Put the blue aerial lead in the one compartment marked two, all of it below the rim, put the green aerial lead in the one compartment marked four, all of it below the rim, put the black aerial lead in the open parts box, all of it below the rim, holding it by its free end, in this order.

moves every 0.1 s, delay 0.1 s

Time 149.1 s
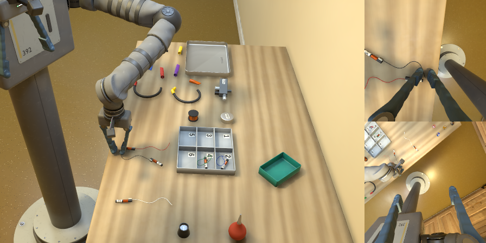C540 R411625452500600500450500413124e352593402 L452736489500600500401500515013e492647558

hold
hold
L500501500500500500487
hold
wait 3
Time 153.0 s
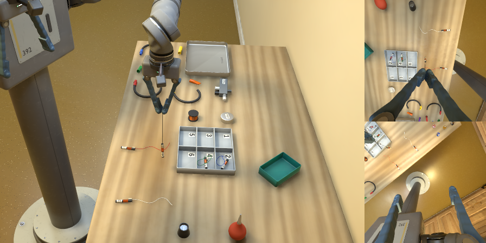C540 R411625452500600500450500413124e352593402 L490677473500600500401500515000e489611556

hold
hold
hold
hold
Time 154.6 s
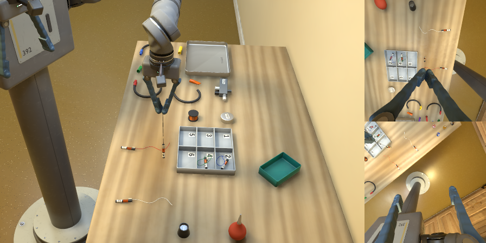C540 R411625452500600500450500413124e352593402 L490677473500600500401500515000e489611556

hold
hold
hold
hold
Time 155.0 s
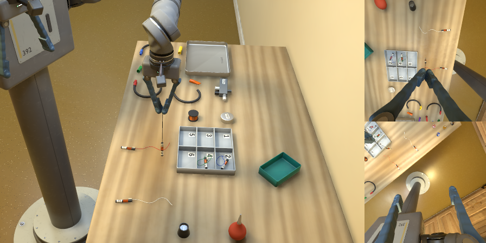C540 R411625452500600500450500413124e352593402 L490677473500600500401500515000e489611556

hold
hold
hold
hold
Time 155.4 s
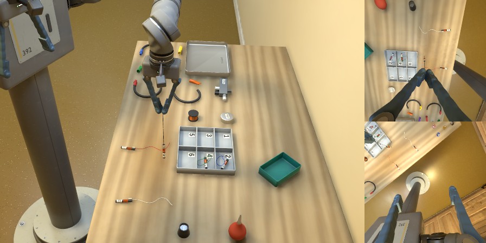C540 R411625452500600500450500413124e352593402 L490677473500600500401500515000e489611556

hold
hold
hold
hold
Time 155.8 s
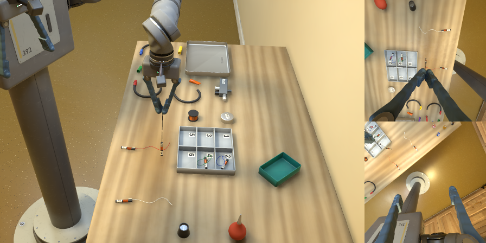C540 R411625452500600500450500413124e352593402 L490677473500600500401500515000e489611556

hold
hold
hold
hold
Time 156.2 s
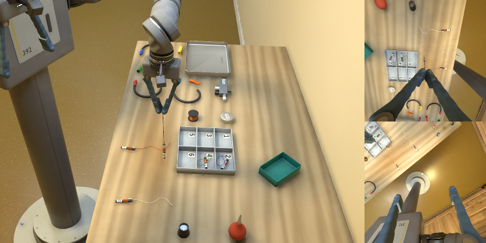C540 R411625452500600500450500413124e352593402 L490677473500600500401500515000e489611556

hold
hold
hold
hold
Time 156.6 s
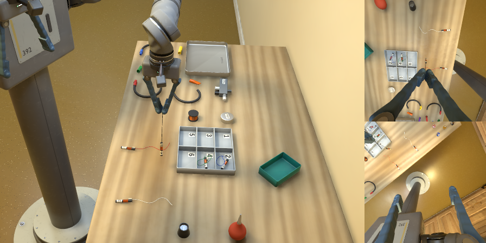C540 R411625452500600500450500413124e352593402 L490677473500600500401500515000e489611556

hold
hold
hold
hold
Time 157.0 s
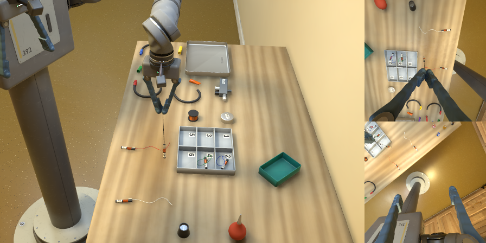C540 R411625452500600500450500413124e352593402 L490677473500600500401500515000e489611556

hold
hold
hold
hold
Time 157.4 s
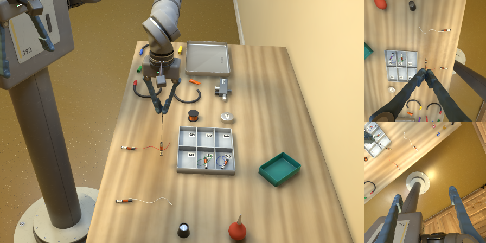C540 R411625452500600500450500413124e352593402 L490677473500600500401500515000e489611556

hold
hold
hold
hold
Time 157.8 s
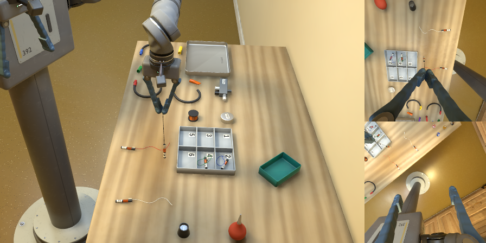C540 R411625452500600500450500413124e352593402 L490677473500600500401500515000e489611556

hold
hold
hold
hold
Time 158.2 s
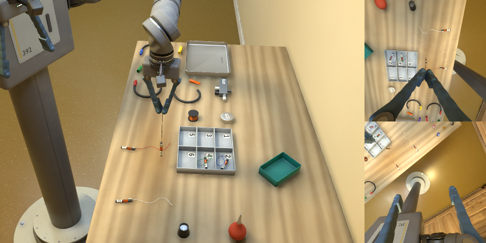C540 R411625452500600500450500413124e352593402 L490677473500600500401500515000e489611556

hold
hold
hold
hold
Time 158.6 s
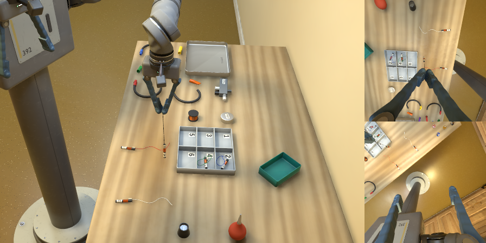C540 R411625452500600500450500413124e352593402 L490677473500600500401500515000e489611556

hold
hold
hold
hold
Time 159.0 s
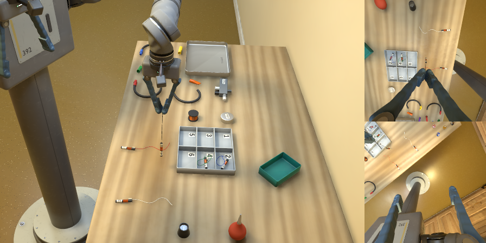C540 R411625452500600500450500413124e352593402 L490677473500600500401500515000e489611556

hold
hold
hold
hold
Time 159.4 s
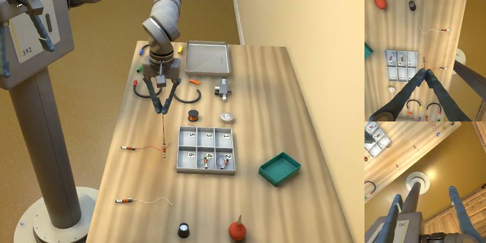C540 R411625452500600500450500413124e352593402 L490677473500600500401500515000e489611556

hold
hold
hold
hold
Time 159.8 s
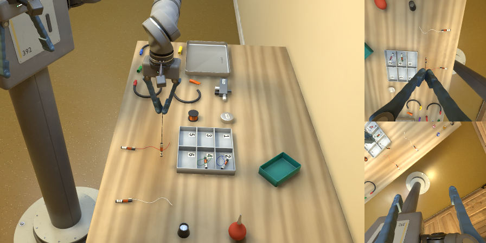C540 R411625452500600500450500413124e352593402 L490677473500600500401500515000e489611556

hold
hold
hold
hold
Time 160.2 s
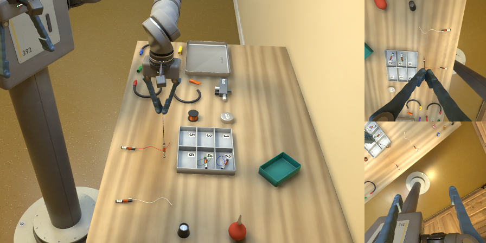C540 R411625452500600500450500413124e352593402 L490677473500600500401500515000e489611556

hold
hold
hold
hold
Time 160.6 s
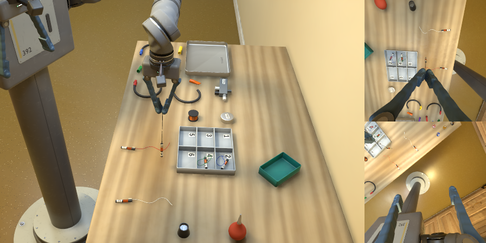C540 R411625452500600500450500413124e352593402 L490677473500600500401500515000e489611556

hold
hold
hold
hold
